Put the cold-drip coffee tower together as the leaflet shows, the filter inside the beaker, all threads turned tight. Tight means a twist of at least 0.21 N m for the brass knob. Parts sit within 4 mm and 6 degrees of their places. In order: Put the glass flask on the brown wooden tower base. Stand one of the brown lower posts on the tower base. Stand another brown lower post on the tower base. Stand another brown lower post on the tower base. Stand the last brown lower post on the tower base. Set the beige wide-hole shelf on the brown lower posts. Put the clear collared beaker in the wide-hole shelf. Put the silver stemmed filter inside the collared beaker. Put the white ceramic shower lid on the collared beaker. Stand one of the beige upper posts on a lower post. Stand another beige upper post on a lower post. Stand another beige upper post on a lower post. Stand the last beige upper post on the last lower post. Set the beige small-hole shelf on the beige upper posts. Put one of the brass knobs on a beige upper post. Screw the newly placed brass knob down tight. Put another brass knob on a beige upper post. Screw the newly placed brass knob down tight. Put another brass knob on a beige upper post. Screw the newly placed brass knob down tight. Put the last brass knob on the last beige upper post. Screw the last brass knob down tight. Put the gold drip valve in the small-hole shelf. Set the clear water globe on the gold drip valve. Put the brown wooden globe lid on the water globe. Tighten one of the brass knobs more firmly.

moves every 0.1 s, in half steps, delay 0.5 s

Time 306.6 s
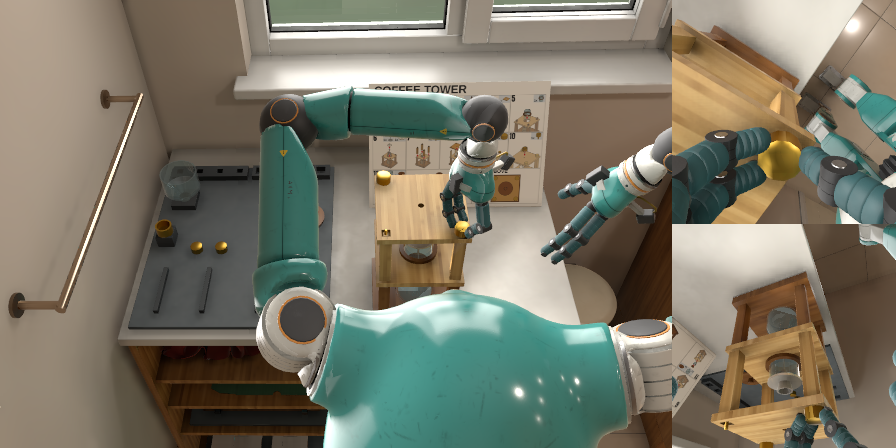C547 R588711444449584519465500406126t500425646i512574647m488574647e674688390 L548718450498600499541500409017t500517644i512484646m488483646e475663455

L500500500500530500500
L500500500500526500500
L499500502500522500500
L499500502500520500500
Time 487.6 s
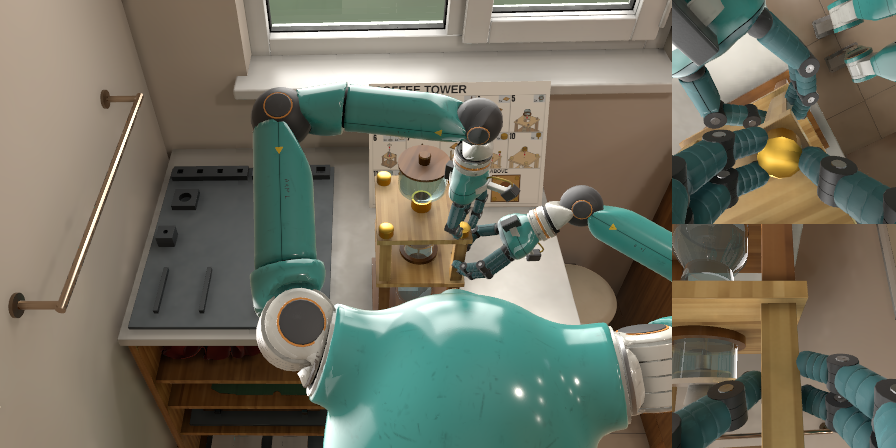C547 R550742449416553494507500400015t500481644i512514646m488513646e658727410 L547718449500600500442500419017t500517644i512482646m488484646e473658452

L502500501500518500500
L500498500500510500500
L500498500500504500500
hold
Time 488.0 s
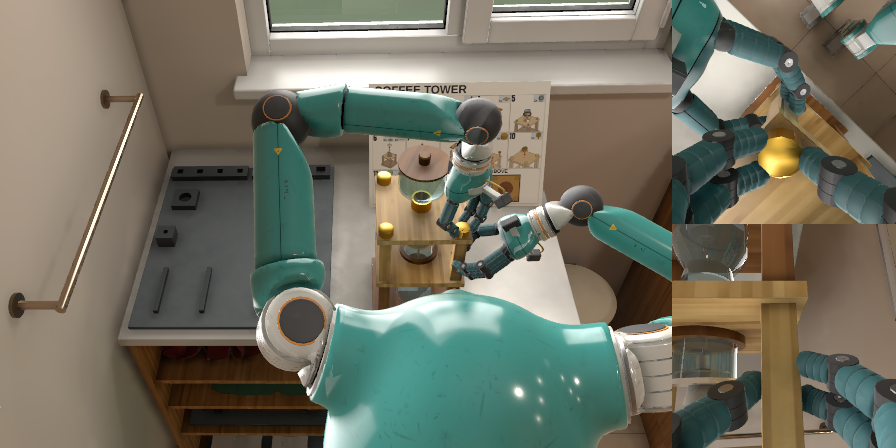C547 R550742449416553494507500400015t500481644i512514646m488513646e658727410 L547718449500600500421501438017t500517644i512482646m488484646e473660453

hold
Ri500472485
hold
L501498498
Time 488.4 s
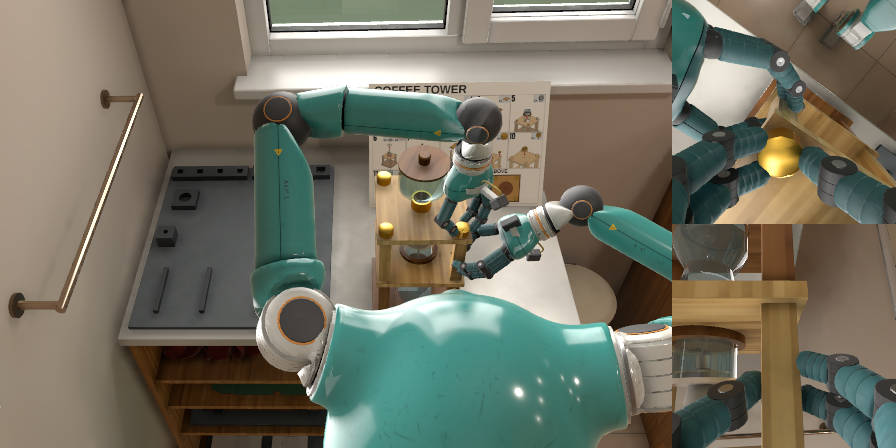C547 R550742449416553494507500400015t500481644i512514646m488513646e658727410 L547718450500600500415500447017t500517644i512482646m488484646e473661454

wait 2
Lt500484494i500515495m500511496
Lt500499500i500501500m500501500
Lt500501500i500499500m500499500
Lt500502500i500497500m500498500
Lt500503499i500497499m500497499
Lt500505500i500495500m500495500
Lt500505500i500496500m500494500
Lm500495500
Lm500497500
hold
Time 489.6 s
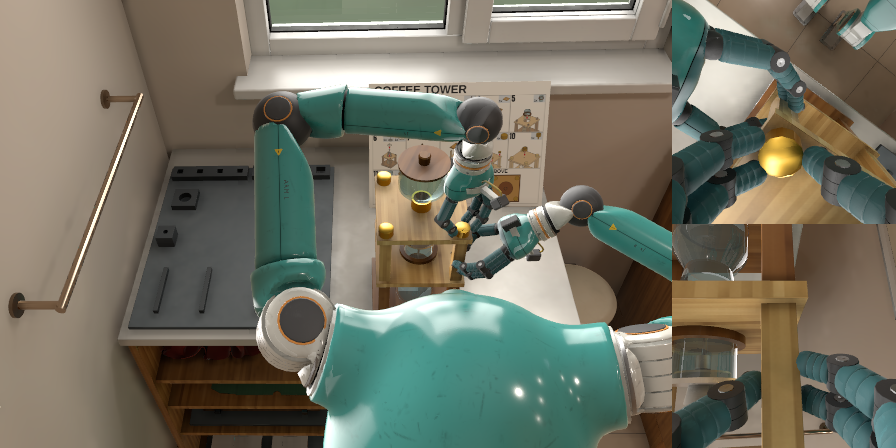C547 R550742449416553494507500400015t500481644i512514646m488513646e658727410 L547717450500600500415500447022t500520645i512480647m488482646e473661454

hold
hold
hold
hold
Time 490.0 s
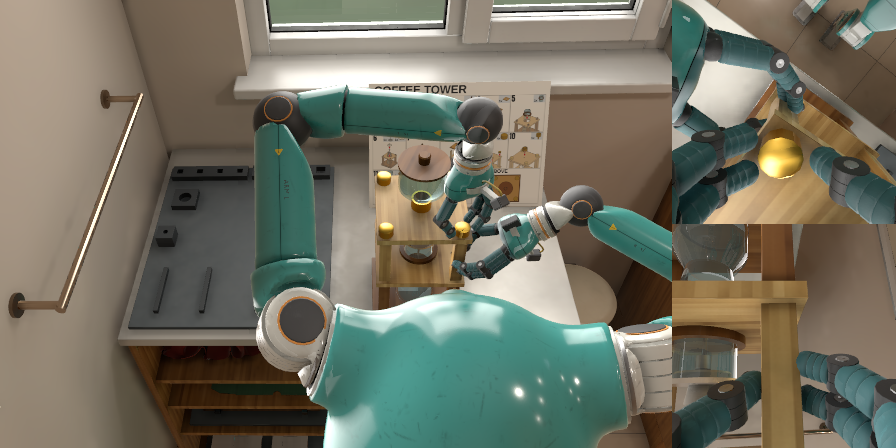C547 R550742449416553494507500400015t500481644i512514646m488513646e658727410 L547717449500600500415500447032t500525645i512476647m488476646e473661454

L500500500500478500500
L501500498500440500500
L504500498500412500500e503474488
L504498498500404500500
L503498499500424500500
L500502500500464500500
hold
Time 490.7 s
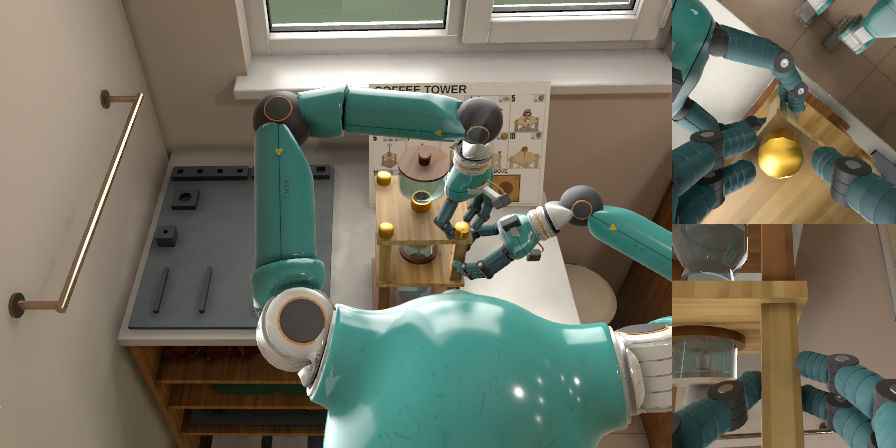C547 R550742449416553494507500400015t500481644i512514646m488513646e658727410 L547717449500600500423500437033t500526645i512475647m488475646e473661453

hold
L502498501500500500500
hold
hold
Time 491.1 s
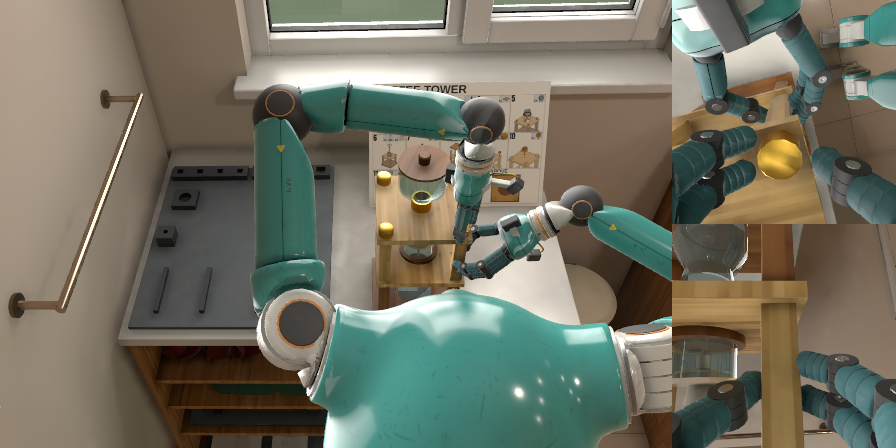C547 R550742449416553494507500400015t500481644i512514646m488513646e658727410 L548717449500600500471500404033t500526645i512475647m488475646e474656451

Lt500499500i500502500m500501500
Lt500490498i500508498m500507499
Lt500498500i500502500m500501500
Lt500489497i500509498m500508498
Lt500483494i500514496m500514496
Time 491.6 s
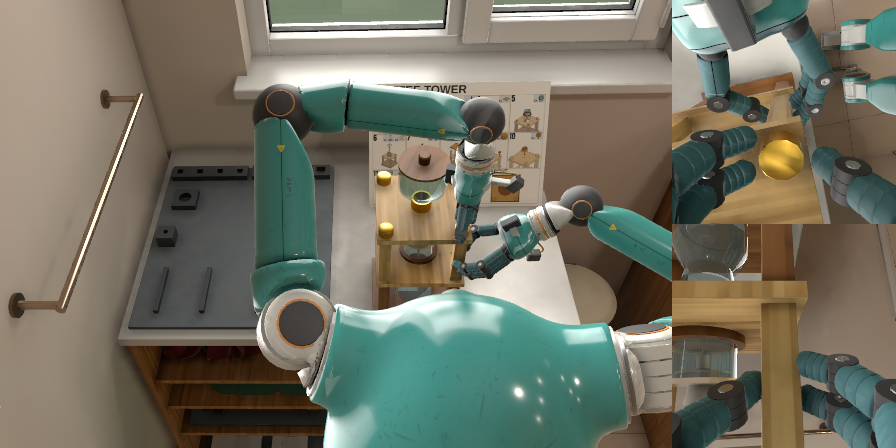C547 R550742449416553494507500400015t500481644i512514646m488513646e658727410 L548717449500600500472500404033t500526645i512475647m488475646e474656451

Lt500473487i500522491m500522492
Lt500473485i500521491m500523491
Lt500472485i500522491m500524491
L499500502500506500500m500524490
L499502502500518500500t500475488
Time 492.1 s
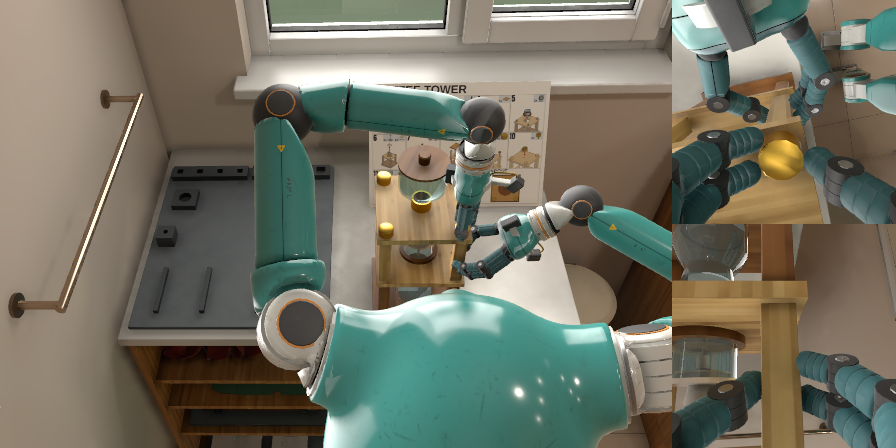C547 R550742449416553494507500400015t500481644i512514646m488513646e658727410 L548717449500600500472500404023t500520644i512480646m488479646e474656451

Rt500529486i500471484 L497510501500526500500m500520491
L497510501500528500500e498506503
L497510501499530502500
L497510501499532502500
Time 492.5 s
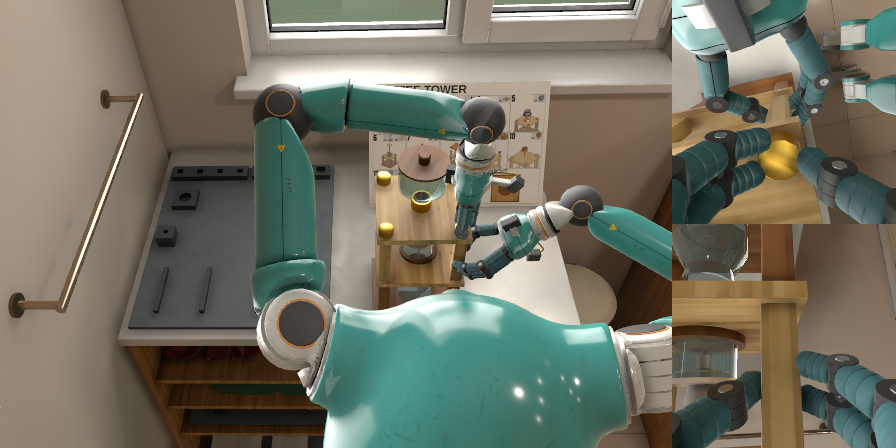C547 R550742449416553494507500400015t500481644i512514646m488513646e658727410 L548717449500600500472500404015t500515642i512485645m488481645e474656451

L497510501500532500500
L497510501502530501500t500478488i500519491m500521491
L497510501502526501500
L499510502500522500500
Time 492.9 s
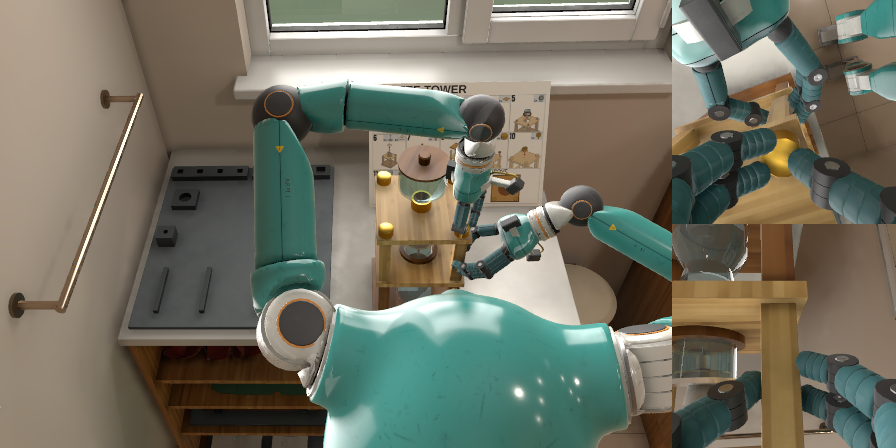C547 R550742449416553494507500400015t500481644i512514646m488513646e658727410 L548716449501600500458500409008t500511641i512487645m488485645e473656451

L498510503500518500500
hold
hold
hold
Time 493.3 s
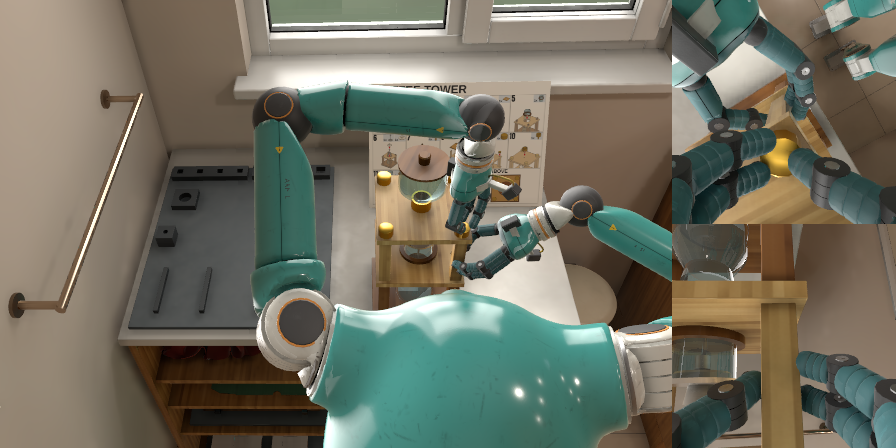C547 R550742449416553494507500400015t500481644i512514646m488513646e658727410 L548716449500600500439500420008t500511641i512487645m488485645e473658452

Lt500485493i500513494m500514494
Lt500501500i500499499m500501499
Lt500512503i500490501m500492501
Lt500515504i500488502m500490502
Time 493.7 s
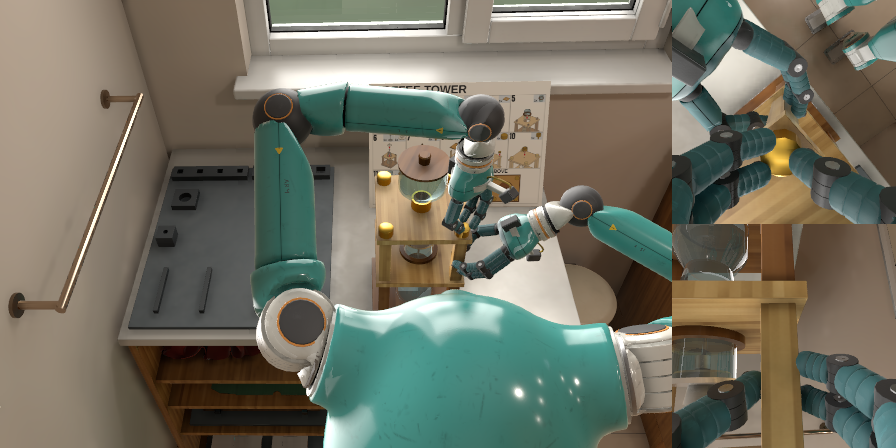C547 R550742449416553494507500400015t500481644i512514646m488513646e658727410 L548716449500600500431501427009t500512642i512487645m488485645e473659453

Lt500517504i500487502m500488502
Lt500512503i500494501m500493501
Lt500503500i500499500m500498500
Lt500498500m500501500
Lt500496499
Lt500497500
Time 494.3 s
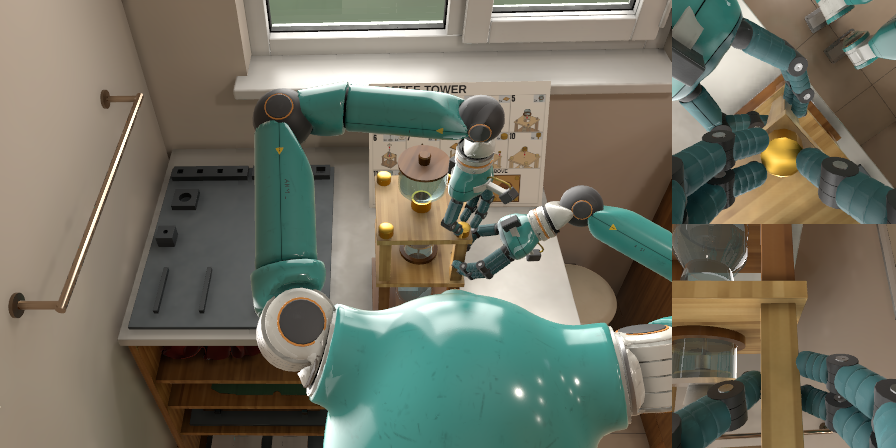C547 R550742449416553494507500400015t500481644i512514646m488513646e658727410 L548717449500600500431500428022t500520644i512480646m488480646e473659453

hold
L500500500500494500500
L500500500500466500500
L501502498500440500500e501480491
L501502498500454500500
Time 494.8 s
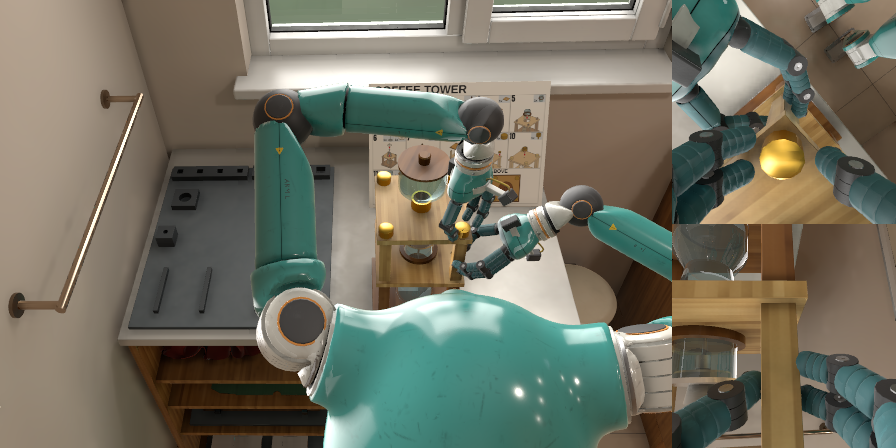C547 R550742449416553494507500400015t500481644i512514646m488513646e658727410 L548717449500600501430501428035t500527645i512475646m488475647e473659453

hold
hold
hold
hold
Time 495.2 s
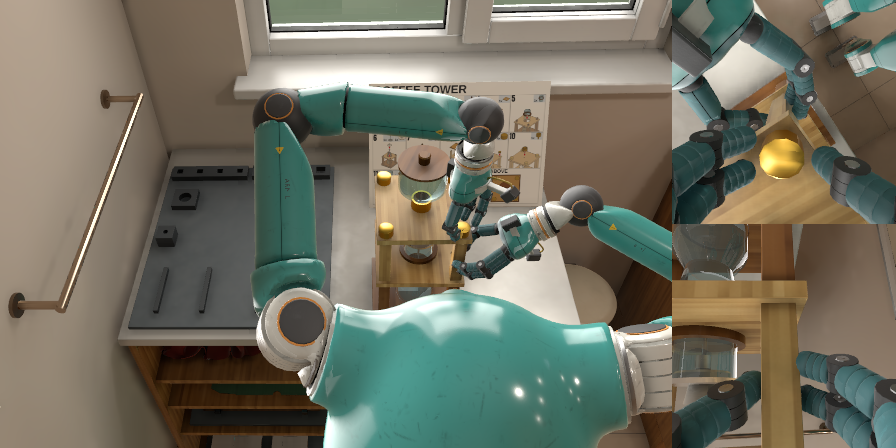C547 R550742449416553494507500400015t500481644i512514646m488513646e658727410 L548717449500600501444501417033t500526646i512475646m488475647e473659453

hold
L500502500
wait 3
L500502500t500497499i500501500m500502500
Lt500490497i500506498m500507498
L499502502t500495500i500504500m500505500
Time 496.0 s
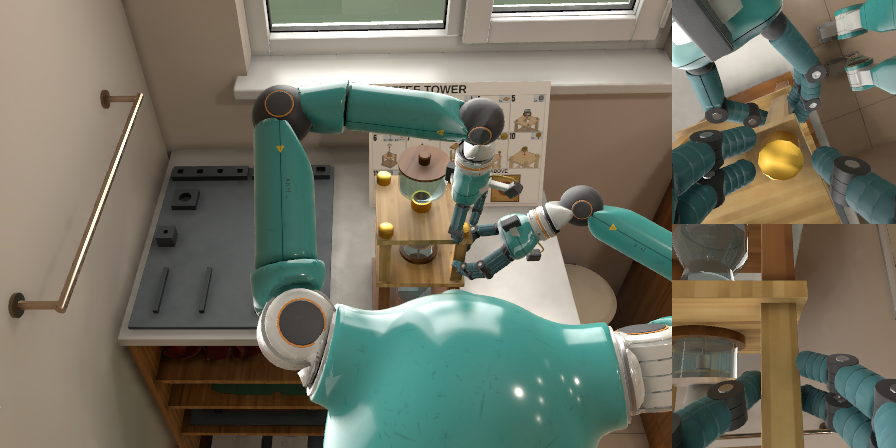C547 R550742449416553494507500400015t500481644i512514646m488513646e658727410 L548717449500600501456501410033t500526646i512475646m488475647e473656452

Lt500497501i500504501m500504501
Lt500503501i500502501m500503501
Li500504500m500505500
Li500505500m500506500
Li500505500m500501500
Lt500498500i500501500m500502499
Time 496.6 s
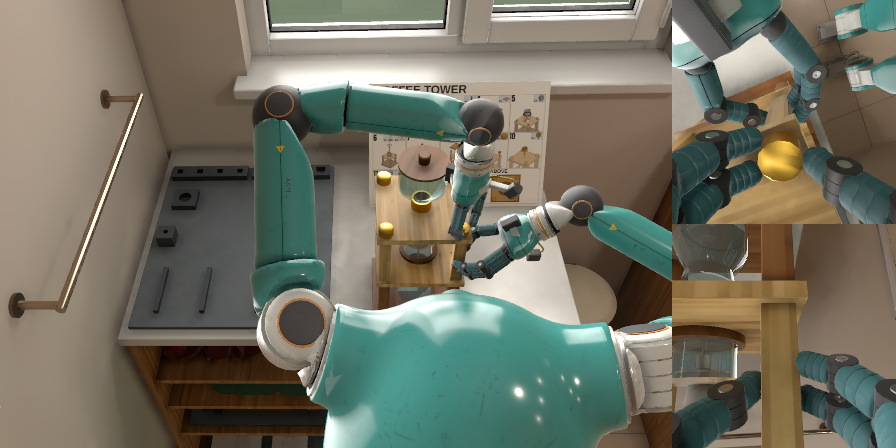C547 R550742449416553494507500400015t500481644i512514646m488513646e658727410 L548718449500600501456501410024t500520645i512479646m488480646e473657452

Lt500485495i500510496m500512495
Lt500474489i500519492m500521491
Lt500478490i500517492m500519492
L501500498500510500500t500479490i500518492m500520492
Rt500528486i500471483 L501500498500524500500
L498500499498534499500t500479491i500518493
L498498499500538500500t500476489i500521491m500521491
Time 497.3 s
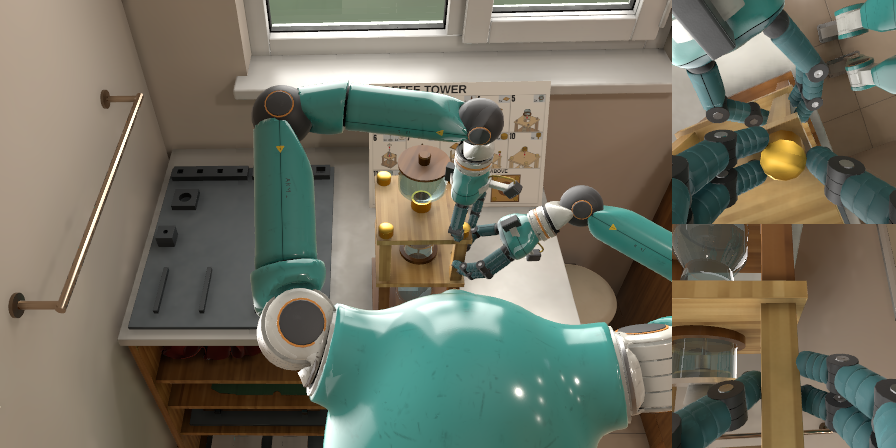C547 R550742449416553494507500400015t500481644i512514646m488513646e658727410 L548718449500600501456501410020t500521645i512483647m488483647e473657452

L501498498500532500500t500473487i500524490m500523490
L502498497500524500500t500471484i500527487m500524488
L501498498500520500500
L502498497500516500500m500523489
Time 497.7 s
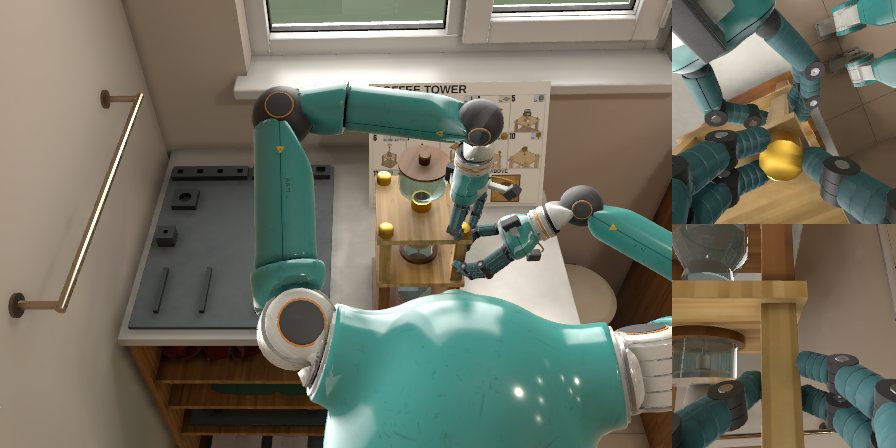C547 R550742449416553494507500400015t500481644i512514646m488513646e658727410 L548718449500600501449501414017t500519644i512484646m488485646e473658452

L502498497500510500500
hold
hold
L503498495498508499500
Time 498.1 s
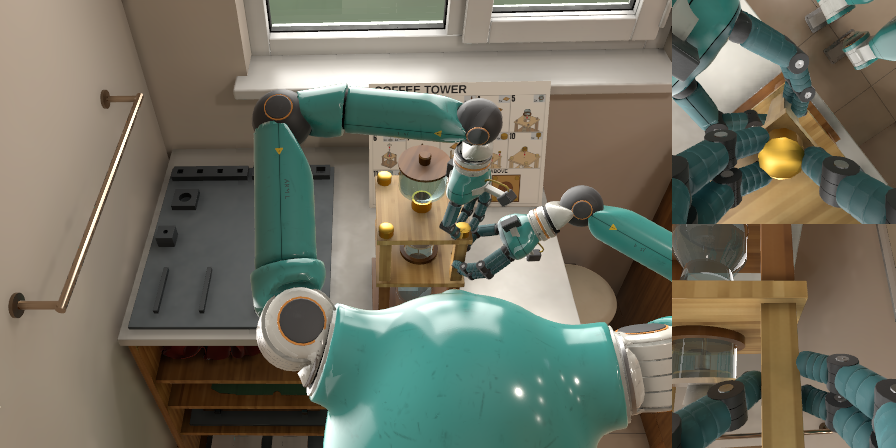C547 R550742448416553494507500400015t500481644i512514646m488513646e658727410 L547718450500600500431500428016t500518644i512483647m488486646e473660453

L502498497498514499500
L502496497498518499500e501496498
L503496495500518500500
L503498495500518500500t500472485i500529486m500520490
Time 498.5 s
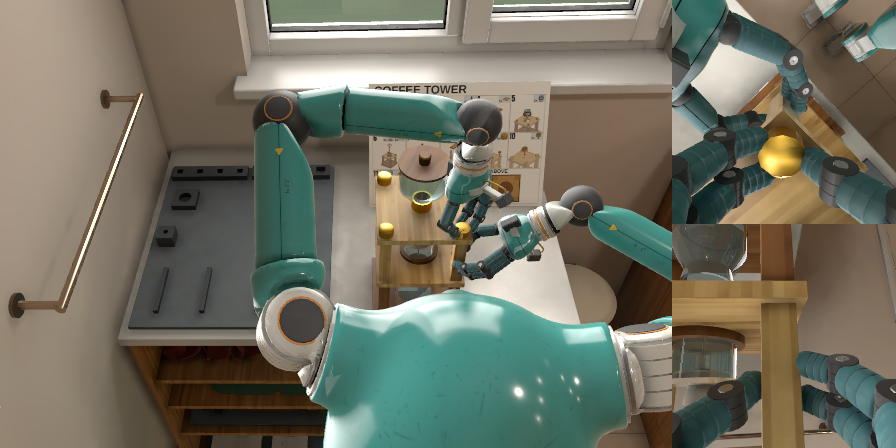C547 R550742448416553494507500400015t500481644i512514646m488513646e658727410 L547718450500600501426500433015t500518644i512483647m488488645e473660453

L503498495500516500500
L503498495498510499500m500518491
hold
R501500503500500500500 Li500530485m500514493
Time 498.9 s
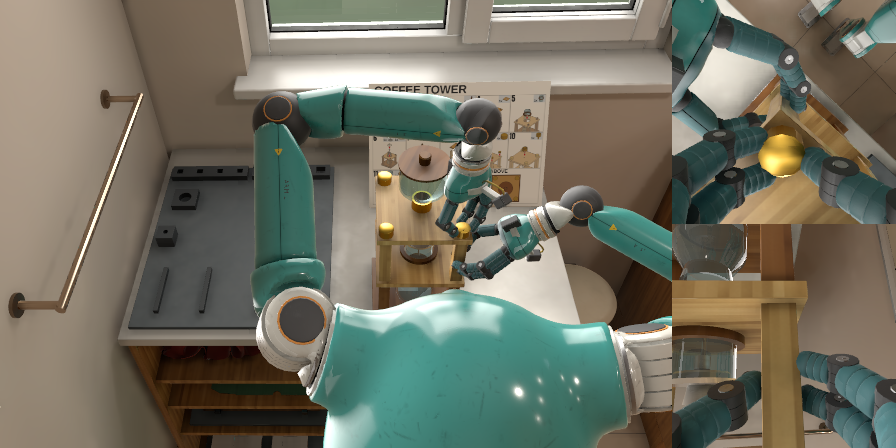C547 R550742448416553494507500400015t500481644i512514646m488514646e658727410 L547718450500600500421500439015t500518644i512482647m488488645e473661453

hold
Lt500478490i500523490m500510495
Lt500492497i500508497m500504498
Lt500501500i500499500m500499500
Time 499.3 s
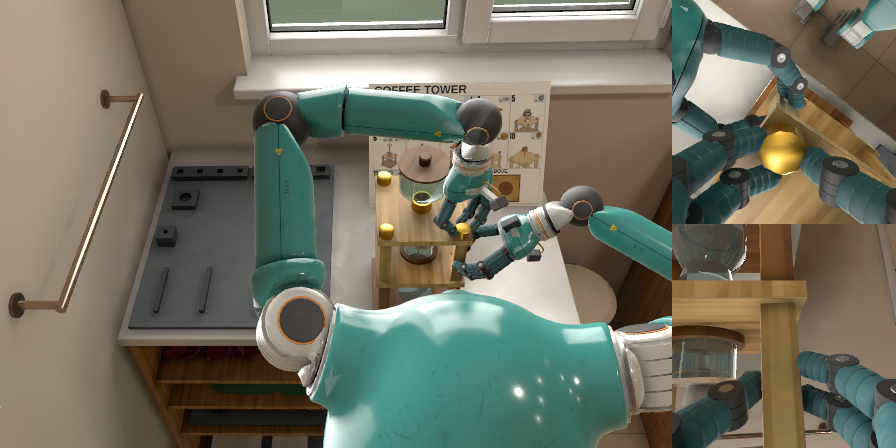C547 R550742448416553494507500400015t500482644i512514646m488514646e658727410 L547718450500600500416500446014t500518644i512482647m488492644e473661454

L503498495t500502500i500498500m500498500
Lt500503500i500498500m500498500
Lt500504500i500497500m500497500
Lt500506501i500496500m500488501
Lt500504501i500496499m500484501
Li500498500m500485501
hold
Lm500499500
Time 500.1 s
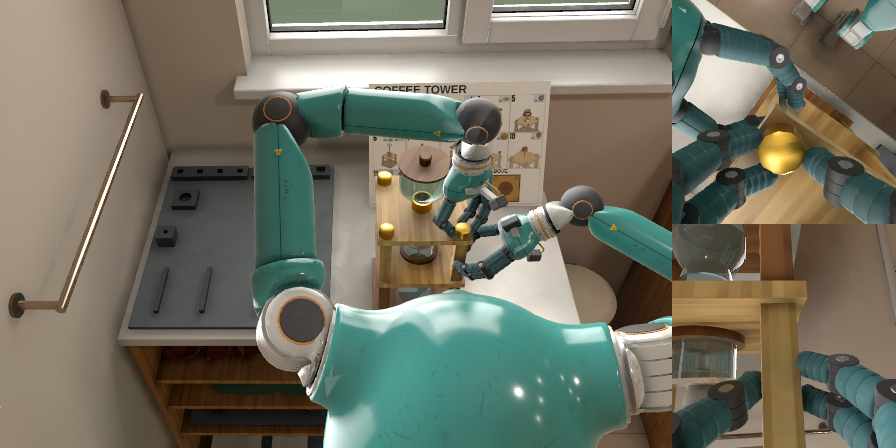C547 R550742448416553494507500400015t500482644i512514646m488514646e658727410 L547718450500600500415500447020t500521644i512478647m488489645e473661454

Li500501500m500503501
hold
hold
L500500500500494500500
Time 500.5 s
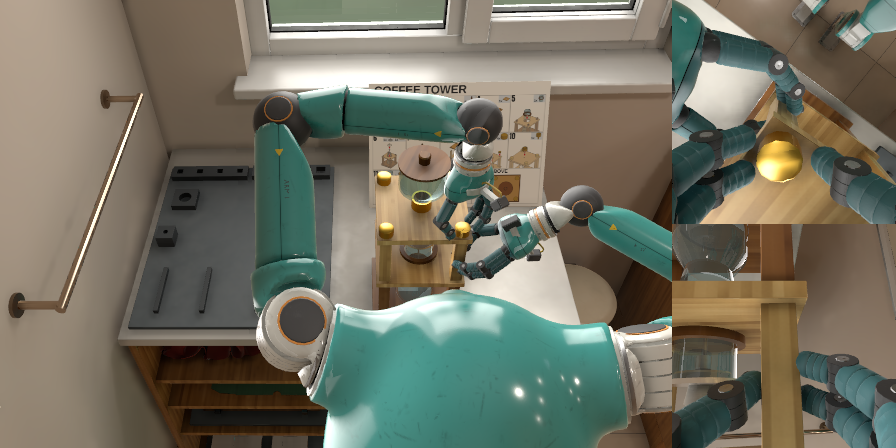C547 R550742449416553494507500400015t500481644i512514646m488514646e658727410 L547718449500600500415500447034t500525645i512475647m488473646e473661454

L502498501500458500500
L502498501500426500500
L500498500500444500500
L500500500500478500500
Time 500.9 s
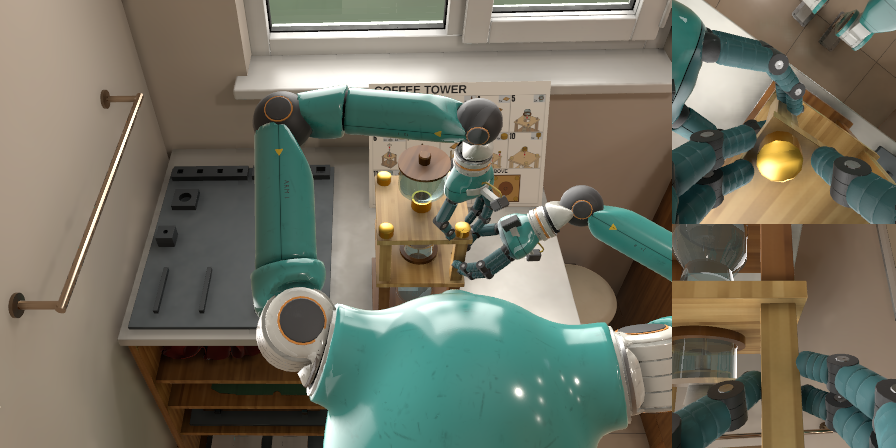C547 R550742449416553494507500400015t500481644i512514646m488514646e658727410 L547718449500600500415500447033t500525645i512475647m488474647e473661454

hold
hold
L503498499t500497501i500503500m500503500
L504498498t500495499i500505499m500505499
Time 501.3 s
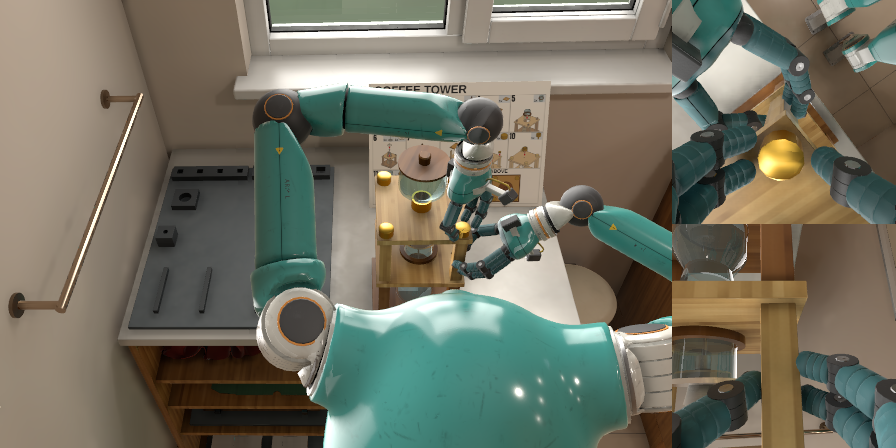C547 R550742449416553494507500400015t500481644i512514646m488514646e658727410 L548718449500600500438500422033t500525645i512475647m488475647e473659453

Lt500498500i500504500
L501500498t500495500i500505500m500506500
Li500505500
Lt500496500i500505500m500499500
